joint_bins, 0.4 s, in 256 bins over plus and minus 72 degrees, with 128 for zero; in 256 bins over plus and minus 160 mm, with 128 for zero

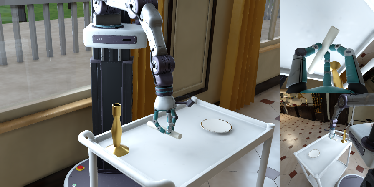R joints -31 82 67 19 76, 478 256 795, 18 11 -98, 70 -71 5, 18, tips 0 -21 122, 11 6 121, -11 6 120. Torso joints 733. Camera 1453 179 1302, -93 -2 -36, -3 100 2

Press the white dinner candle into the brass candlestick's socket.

128 128 129 128 128 6 128 128 128 128 128 128 128 128 129 159
